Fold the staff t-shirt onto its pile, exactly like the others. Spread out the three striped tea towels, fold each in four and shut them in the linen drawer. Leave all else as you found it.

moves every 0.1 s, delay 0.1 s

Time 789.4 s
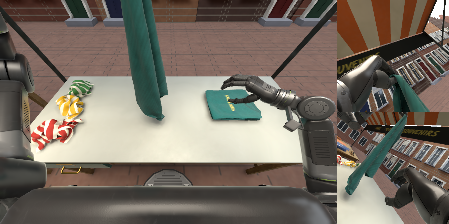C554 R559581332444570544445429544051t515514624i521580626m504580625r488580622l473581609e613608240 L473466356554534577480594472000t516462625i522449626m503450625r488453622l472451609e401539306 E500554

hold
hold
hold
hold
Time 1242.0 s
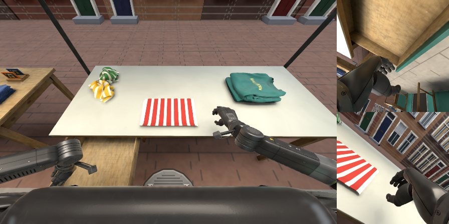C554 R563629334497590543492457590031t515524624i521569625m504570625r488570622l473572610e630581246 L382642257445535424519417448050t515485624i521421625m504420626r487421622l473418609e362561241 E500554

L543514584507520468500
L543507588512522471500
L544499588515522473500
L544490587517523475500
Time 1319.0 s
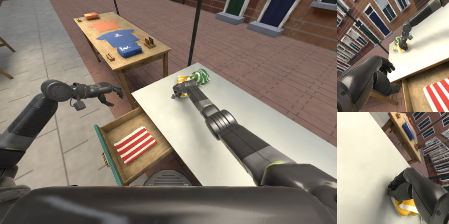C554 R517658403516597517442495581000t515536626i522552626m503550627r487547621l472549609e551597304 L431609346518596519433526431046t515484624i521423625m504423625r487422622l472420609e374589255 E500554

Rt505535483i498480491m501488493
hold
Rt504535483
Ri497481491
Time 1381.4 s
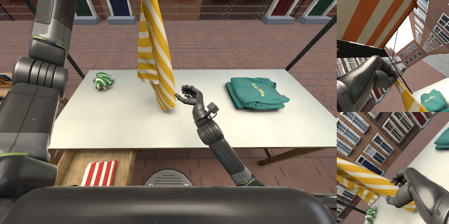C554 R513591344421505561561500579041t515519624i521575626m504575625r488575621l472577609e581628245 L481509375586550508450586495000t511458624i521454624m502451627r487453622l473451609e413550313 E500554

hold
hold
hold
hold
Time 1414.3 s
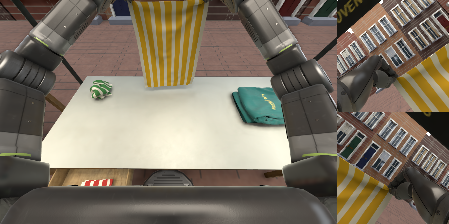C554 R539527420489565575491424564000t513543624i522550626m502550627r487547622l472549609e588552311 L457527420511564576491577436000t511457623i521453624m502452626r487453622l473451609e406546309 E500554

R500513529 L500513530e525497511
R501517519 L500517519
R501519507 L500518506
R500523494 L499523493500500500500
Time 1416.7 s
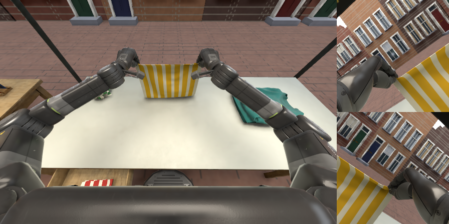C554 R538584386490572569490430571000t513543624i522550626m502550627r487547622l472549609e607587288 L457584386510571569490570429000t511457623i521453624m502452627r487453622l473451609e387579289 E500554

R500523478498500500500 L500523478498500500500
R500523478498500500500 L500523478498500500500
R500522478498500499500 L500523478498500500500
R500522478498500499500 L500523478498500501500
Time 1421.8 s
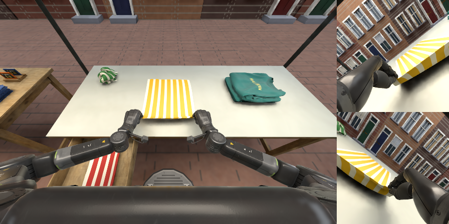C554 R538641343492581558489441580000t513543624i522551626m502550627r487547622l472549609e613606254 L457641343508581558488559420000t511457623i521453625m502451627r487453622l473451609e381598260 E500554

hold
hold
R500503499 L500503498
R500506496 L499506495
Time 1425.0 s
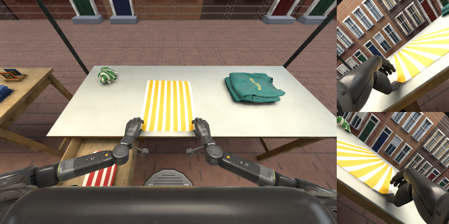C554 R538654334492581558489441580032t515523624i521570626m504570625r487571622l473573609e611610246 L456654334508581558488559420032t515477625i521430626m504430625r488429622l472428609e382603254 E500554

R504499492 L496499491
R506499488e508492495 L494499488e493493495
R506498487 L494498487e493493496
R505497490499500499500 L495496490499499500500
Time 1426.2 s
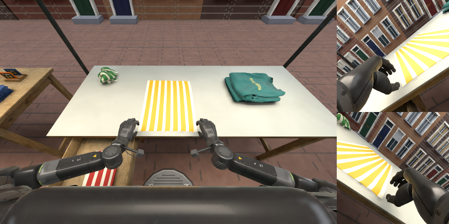C554 R542644326494586550491450586032t515523624i521570626m504570625r487571622l473573609e618602246 L452644326505587550491550414032t515477625i521430626m504430625r488429622l472428609e376595253 E500554

R500497501
hold
hold
R499493510498501500500t500497500i500502500m500503500r500503500l500502500 L500494510498500501500t500502500i500498500m500498500r500498500l500497500
R499487520495501499500t500494500i500506500m500506500r500506500l500506500 L501487520495499501500t500506500i500494500m500494500r500494500l500493500
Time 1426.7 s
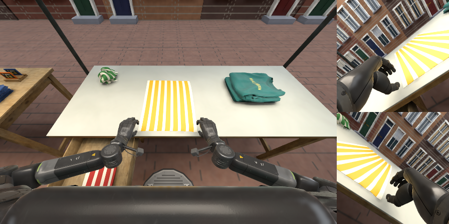C554 R542643326495587549491450586032t515523624i521570626m504570625r487571622l473573609e618602247 L452643326505587549491549414032t515477625i521430626m504430625r488429622l472428609e376594254 E500554

R498481531492502499500 L502481531492498500500l500494500
R498481536490502499500e492496537 L503480537491498500500e507493531
R498482539490502500500e490495540 L503482540490498501500e510493535
R498486540490502499500e488496538 L502486539490497501500e512494534
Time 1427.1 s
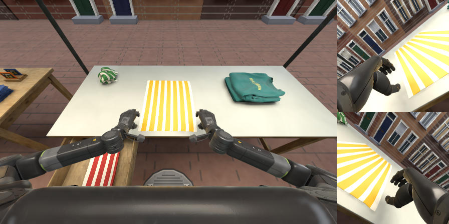C554 R542637336497591541493459591043t515518624i521576626m504576625r487576622l472579609e615602257 L453637336504591541493541409043t515482625i521424626m504424625r488424622l472421609e377593262 E500554

R498492539490502499500e485498536 L503492538490498501500
R498496539491502500500e484497533 L503495539491498501500
R499499539492502500500 L503499539492498500500
R500500540492502500500 L502500540492498500500
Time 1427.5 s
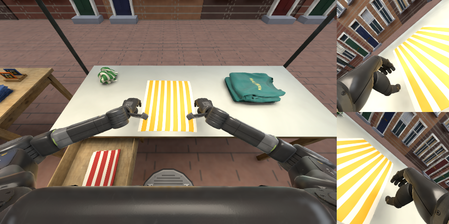C554 R541634352499596528495472596044t515517624i521576626m504576625r487577622l472579609e610600272 L454634352501596527495528404044t515483625i521424626m504424625r488423622l472421609e383591275 E500554

R500503540492502500500 L502503540492498500500
R499505540492502500500 L503505540492498500500
R499509540492502500500 L503509540492498500500
R500511539492502500500 L502511539492499500500
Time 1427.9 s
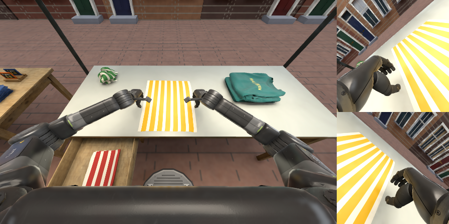C554 R541636369499599515498485599044t515517624i521576626m504576625r487577622l472579609e601599284 L455636368501599515498515401044t515483625i521424626m504424625r488423622l472421609e392591286 E500554

R501511532494501500500 L502511532494499500500e523495522
R500509522496501500500 L501508522496499500500
R500505510 L500504511
R500500502
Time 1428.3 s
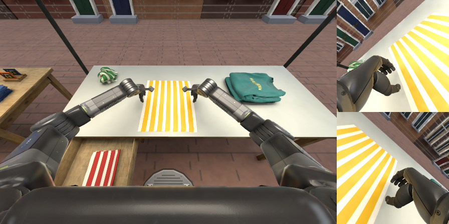C554 R540641382499600505500495600044t515517624i521576626m504576625r487577622l472579609e590597293 L456641382501600505500505400044t515483625i521424626m504424625r488423622l472421609e402589296 E500554

hold
hold
hold
hold
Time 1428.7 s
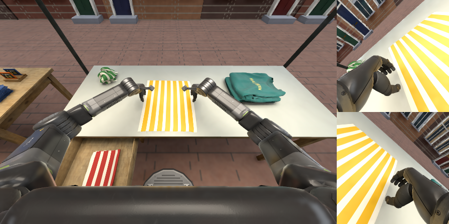C554 R540641383500600505500495600044t515517624i521576626m504576625r487577622l472579609e590597294 L455641383501600505500505400044t515483625i521424626m504424625r488423622l472421609e402589296 E500554

hold
L500499498
R500499498
hold
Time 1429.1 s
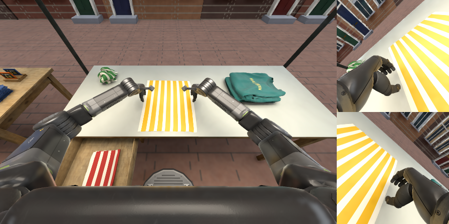C554 R540641383500600505500495600044t515517624i521576626m504576625r487577622l472579609e590597293 L455641383501600505500505400044t515483625i521424626m504424625r488423622l472421609e402589296 E500554

L500499499
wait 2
R500502502 L501502502499500500500
R501504505499500500500 L502505506
R501507507498500500500 L502507509499500500500
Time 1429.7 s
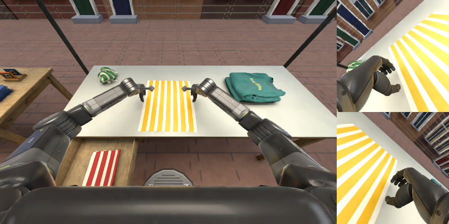C554 R541642384500600505500495600044t515517624i521576626m504576625r487577622l472579609e589597294 L456642383501600504500504400044t515483625i521424626m504424625r488423622l472421609e404589297 E500554

R501509508 L501509510499500501500
R501511507499500500500 L501510510498500500500
R501511506498500500500e493497506 L501510508
R501511505498500500500 L501510507499500500500
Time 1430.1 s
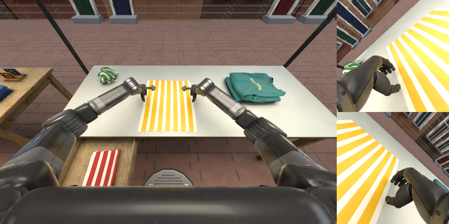C554 R541646386500600503500497600044t515517624i521576626m504576625r487577622l472579609e587597295 L456646387500600502500502400044t515483625i521424626m504424625r488423622l472421609e408590299 E500554

R501511504 L501512505499500500500
R500512502499500500500 L501512503499500500500
R500512501 L500513501
R500513500 L500513501
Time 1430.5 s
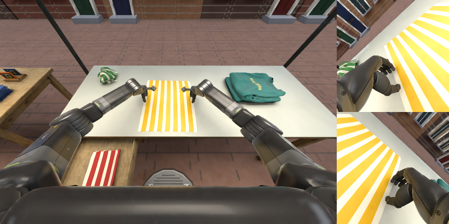C554 R541652388500600500500500600044t515517624i521576626m504576625r487577622l472579609e584597297 L456652390500600500500500400044t515483625i521424626m504424625r488423622l472421609e412591300 E500554

R500514500 L500513500500500500500
R499511499 L500511499
R499507499 L500508499
R501503499
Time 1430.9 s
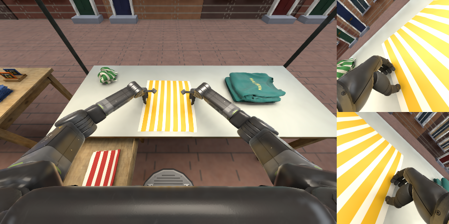C554 R541657389500600500500500600044t515517624i521576626m504576625r487577622l472579609e582599297 L456657390500600500500500400044t515483625i521424626m504424625r488423622l472421609e414593300 E500554

R501501499 L500500499
hold
Lm500499500
hold
Rt500506500i500495500m500495500r500494500l500494500 Lt500493500i500506500m500505500r500505500l500505500
Lt500494500
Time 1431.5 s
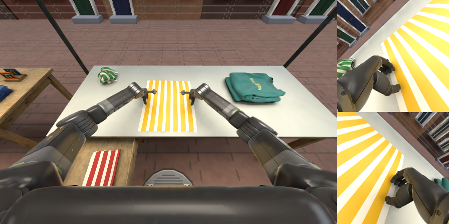C554 R541658389500600500500500600044t515517624i521576625m504576625r487577622l472579609e582599297 L457658391500600500500500400044t515483625i521424626m504424625r488423622l472421609e415593300 E500554

Ri500495500m500495500r500494500l500494500 Lt500494500i500506500m500505500r500505500l500505500
Rt500505500i500494500m500495500r500494500l500494500 Lt500495500i500506500m500505500r500505500l500505500
Rm500495500r500494500 Lt500495500i500506500m500505500r500505500l500505500
Rt500504500i500494500m500495500r500494500l500495500 Lt500495500i500506500m500505500r500505500l500505500
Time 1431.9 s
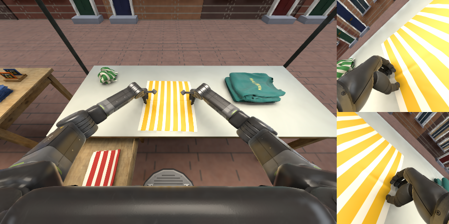C554 R541658389500600500500500600032t515523624i521569626m504569625r487568622l472570609e582599297 L457658391500600500500500400030t515476625i521431626m504431625r488431622l472428609e415593300 E500554

Rt500505500i500494500m500495500r500494500l500495500 Lt500494500i500507500m500505500r500505500l500505500
Rt500505500i500494500m500495500r500494500l500495500 Lt500494499i500507499m500505500r500505500l500505500
Rt500505500i500494500m500495500r500494500l500495500 Lt500494499i500507499m500505500r500505500l500505500
Rt500506500i500494500m500495500r500494500l500495500 Lt500495500i500506500m500505500r500505500l500505500
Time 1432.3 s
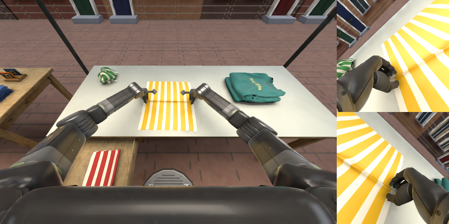C554 R541658389500600500500500600022t515526625i521563626m504563625r487561622l472565609e582599297 L457658391500600500500500400018t515471625i521438626m504437625r488436622l472434609e415593300 E500554

Rt500506500i500494500m500495500r500494500l500496500 Lm500505500r500505500l500505500
Rt500506500i500493500m500495500r500494500l500495500 Lt500496500i500505500m500505500r500505500l500505500
Rt500506500i500493500m500495500r500494499l500495500 Lt500495500i500506500m500505500r500505500l500505500
Rt500506500i500493499m500495500r500494499l500495500 Lt500494500i500506500m500505500r500505500l500505500
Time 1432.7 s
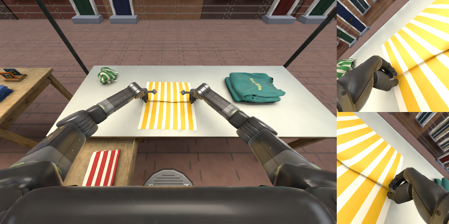C554 R541657389500600500500500600008t515533625i521555626m504556625r487553622l472558609e582599297 L457658391500600500500500400006t515465625i521445626m504444625r488443622l472441609e415593300 E500554

Rt500507500i500493498m500495500r500495500l501495500 Lt500495500i500507499m500505500r500505500l500505500
Rt500507499m500495500l501495500 Lt500493499i500506498m500505500r500505500l500505500
Rt500503499m500495500l500495500 Lt500492499m500506500r500506500l500505500
Rt501509498m500498499 Lt500492498i499505498m500502499l500505500
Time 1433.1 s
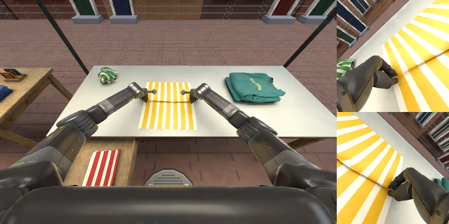C554 R541657389500600500500500600000t515537625i521551626m504551626r487547622l472552609e582599297 L457658391500600500500500400000t515463625i522449626m504448626r488449622l472447609e415593301 E500554

Rt502521493i499490496m500496497l500498500 Lt502480492i498512495m501505497
Rt504532486i498484493m501494496 Lt504468486i497519492m501508495
Rt504534483i498481491m501492495 Lt504465483i498521491m501509495
hold
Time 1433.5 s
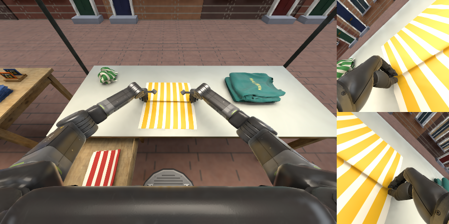C554 R541657389500600500500500600000t515539625i522551626m504551625r487547622l472549609e581599297 L457658391500600500500500400000t515461625i522449626m504450625r488453622l472451609e415593300 E500554

hold
hold
R501497499 L499497499
R502492500501500499500 L499492499501500500500
R501487501 L499486499502500500500
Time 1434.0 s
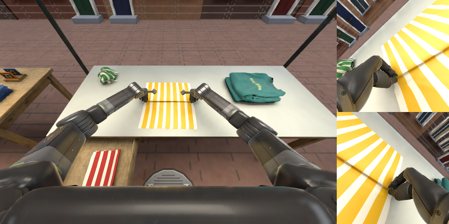C554 R541657389500600500500500600000t514540625i520552626m504551625r487547622l472549609e582599297 L457657390501600500500500400000t514460625i520449626m504450625r488453622l472452609e414593300 E500554

R501483500502500500500 L499482499
R501481500502500500500 L499481499502500500500
R501481500502500500500 L499482498
R501482501502500500500 L500483498502500500500e493492501
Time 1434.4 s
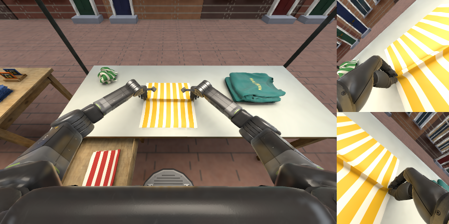C554 R541650390500600503500497600000t514540625i520552626m504551625r487547622l472549609e584598297 L457650390501600503500503400000t514460625i520449626m504450625r488453622l472452609e412592300 E500554

R500483500 L500483499
R500486500501500500500 L499485499501500500500
R500489500501500500500 L499489499501500500500
L500494498
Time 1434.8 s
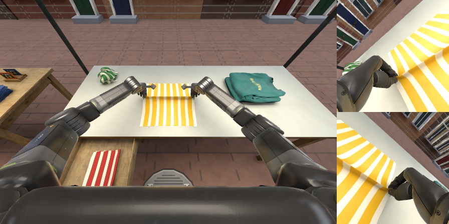C554 R541644390500600505500495600000t514540625i520552626m504551625r487547622l472549609e585596297 L457644390501600505500505400000t514461625i520449626m504450625r488453622l472452609e409589300 E500554

R501497499
hold
hold
R500499499
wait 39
R500492501502500500500 L499491501502500500500
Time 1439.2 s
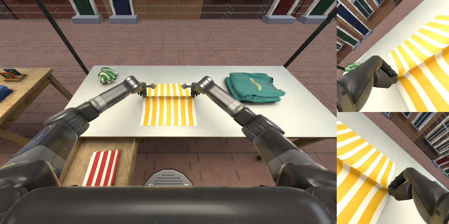C554 R541644390500600505500495600000t514540625i520552626m504551625r487547622l472549609e585596297 L457644390501600505500505400000t514461625i520449626m504450625r488453622l472452609e409589300 E500554

R500484502504500500500 L499484503504500500500
R501476504505500500500 L500476505505500500500
R501472506506500500500e506491504 L500473505506500501500
R501470507506500500500 L500470507506500500500
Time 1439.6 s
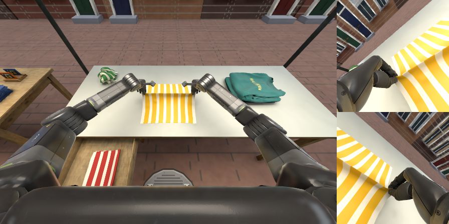C554 R541637392500599510500490599000t514540625i520552626m504551625r487547622l472549609e587595297 L457637392500599510500510401000t514461625i520449626m504450625r488453622l472452609e407588300 E500554

R501471507506500500500 L500471507506500500500
R500471508507500500500 L500470508507500500500
R500471508507500500500 L499471508507500500500
R500471508507500500500 L499471508507500500500
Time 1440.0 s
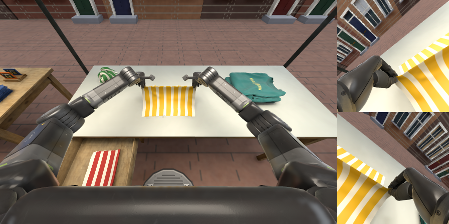C554 R541624396500598521500479598000t514540625i520552626m504551625r487547622l472549609e589591299 L457624396500598521500521402000t514461625i520449626m504450625r488453622l472452609e406584301 E500554

R501472509507500500500 L500472509507500500500e499490504
R501472509507500500500 L500472509507500500500
R501472510507500500500 L500471510507500500500
R500472510507500500500 L500472510507500500500
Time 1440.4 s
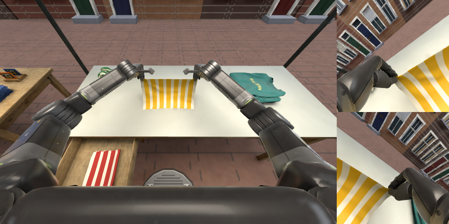C554 R541614400500596529500471596000t514540625i520552626m504551625r487547622l472549609e589589300 L457614400500596529500529404000t514461625i520449626m504450625r488453622l472452609e405581302 E500554

R500472510507500499500 L500472511507500500500
R500472511507500499500 L500472510507500500500
R500472511507500500500 L500473510507500500500
R500473511507500500500e499489506 L499472511507500500500
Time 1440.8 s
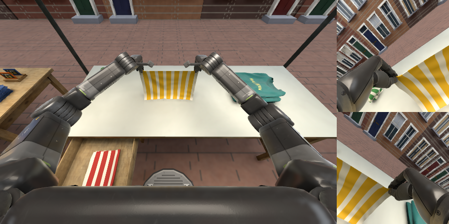C554 R541601406500592539500461592000t514540625i520552626m504551625r487547622l472549609e588585303 L457601406500592539500539408000t514461625i520449626m504450625r488453622l472452609e406578304 E500554

R500473511506500500500 L499473511506500500500
R501478509505500500500 L500478509505500500500
R501484506504500500500 L500484506504500500500
R501491502 L500491503
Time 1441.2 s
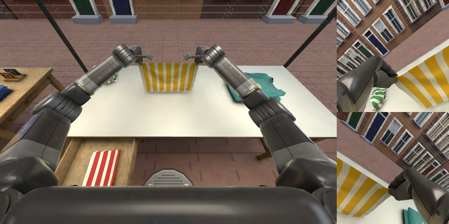C554 R541593410500589545500455589000t514540625i520552626m504551625r487547622l472549609e587581305 L457593410500589545500545411000t514461625i520449626m504450625r488453622l472452609e407575305 E500554

Le500496501
hold
hold
hold
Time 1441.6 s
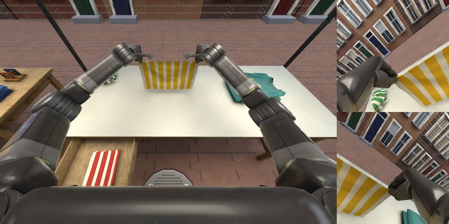C554 R541592411500588547500453588000t514540625i520552626m504551625r487547622l472549609e587581305 L457592411500589546500546411000t514461625i520449626m504450625r488453622l472452609e407574306 E500554

hold
hold
hold
hold
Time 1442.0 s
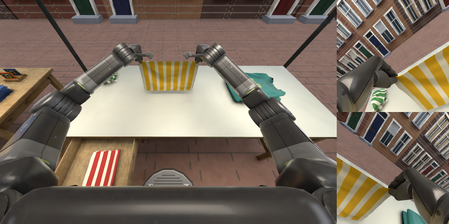C554 R541592411500588547500453588000t514540625i520552626m504551625r487547622l472549609e587581305 L457592411500589546500546411000t514461625i520449626m504450625r488453622l472452609e407574306 E500554

hold
R500505499501500500500 L500505498501500500500
R500511498 L500512497
R500518496501500500500 L499518496501500500500
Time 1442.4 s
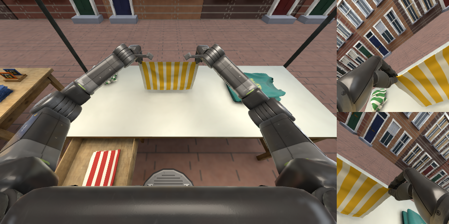C554 R541593411500588547500453588000t514540625i520552626m504551625r487547622l472549609e587582305 L457593411500588547500547412000t514461625i520449626m504450625r488453622l472452609e407575305 E500554

R500521494 L500520495502500500500
R501521492502500500500 L500521492
R501519489 L500520489502500500500
R500518485502500500500 L499518485
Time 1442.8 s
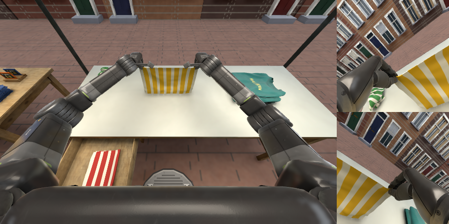C554 R541603408500587549500451587000t514540625i520552626m504551625r487547622l472549609e588588301 L457603408500587549500549413000t514461625i520449626m504450625r488453622l472452609e406582302 E500554

R500518482 L499517482502500500500
R500517480502500500500 L499516480e490511489
R501516480 L500517480501500500500e491510489
R501516480501500500500 L500517480501500500500e492511488
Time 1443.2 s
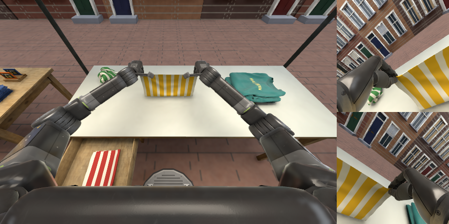C554 R541610401500586551500449586000t514540625i520552626m504551625r487547622l472549609e591595295 L457610401500586551500551414000t514461625i520449626m504450625r488453622l472452609e402587297 E500554

R501516481501500500500 L500516480501500500500e493511488
R500516481501500500500 L499516481
R500516481 L499516481501500500500
R501515480501500500500e508508486 L500515481
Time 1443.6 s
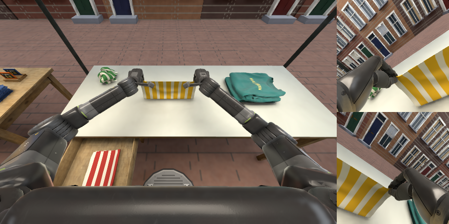C554 R541617394500585552500448585000t514540625i520552626m504551625r487547622l472549609e594598290 L457617394500586552500552414000t514461625i520449626m504450625r488453622l472452609e399590293 E500554

R500515480 L500515480501500500500
R500514480501499500500 L500514480501500501500
R500514480 L499514480
R501514480501500500500 L499514480501500500500
